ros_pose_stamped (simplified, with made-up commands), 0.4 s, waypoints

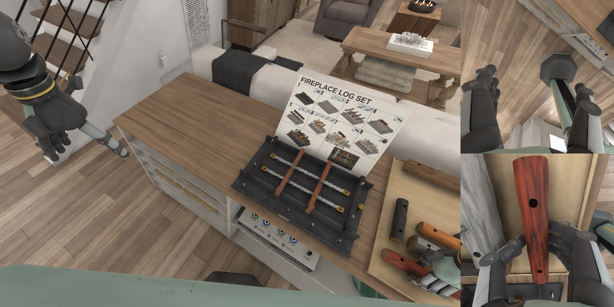R 252 -565 35, 0 0 -100, -89 46 0, 32, tips 0 -26 144, 23 24 146, 0 24 147, -23 24 147. L 376 342 383, 0 0 -100, 0 -100 0, 126, tips 0 76 145, 23 -74 147, 0 -74 147, -23 -74 147. Base. Camera 127 5 731, 60 5 -80, 8 -100 0
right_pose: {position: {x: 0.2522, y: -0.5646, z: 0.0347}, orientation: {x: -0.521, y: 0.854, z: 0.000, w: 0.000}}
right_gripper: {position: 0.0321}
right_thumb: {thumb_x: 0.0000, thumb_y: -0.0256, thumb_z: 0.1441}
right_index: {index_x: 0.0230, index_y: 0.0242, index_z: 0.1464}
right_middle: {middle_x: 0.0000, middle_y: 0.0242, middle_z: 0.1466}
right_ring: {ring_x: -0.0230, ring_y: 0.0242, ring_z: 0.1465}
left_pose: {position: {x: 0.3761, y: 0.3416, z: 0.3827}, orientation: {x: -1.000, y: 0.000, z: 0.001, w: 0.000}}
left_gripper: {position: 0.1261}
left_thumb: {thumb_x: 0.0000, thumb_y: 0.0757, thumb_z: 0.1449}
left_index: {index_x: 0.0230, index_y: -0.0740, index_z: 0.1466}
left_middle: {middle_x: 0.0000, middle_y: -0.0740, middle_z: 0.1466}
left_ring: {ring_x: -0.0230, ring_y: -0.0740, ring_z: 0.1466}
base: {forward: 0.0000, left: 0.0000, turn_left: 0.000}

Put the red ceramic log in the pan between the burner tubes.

right_pose: {position: {x: 0.2636, y: -0.5563, z: 0.0997}, orientation: {x: -0.521, y: 0.854, z: 0.000, w: 0.000}}
right_gripper: {position: 0.0179}
right_thumb: {thumb_x: 0.0000, thumb_y: 0.0042, thumb_z: 0.1312}
right_index: {index_x: 0.0230, index_y: 0.0069, index_z: 0.1404}
right_middle: {middle_x: 0.0000, middle_y: 0.0063, middle_z: 0.1406}
right_ring: {ring_x: -0.0230, ring_y: 0.0063, ring_z: 0.1406}
left_pose: {position: {x: 0.3756, y: 0.3418, z: 0.3828}, orientation: {x: -1.000, y: 0.000, z: 0.001, w: 0.000}}
base: {forward: 0.0000, left: 0.0001, turn_left: 0.000}
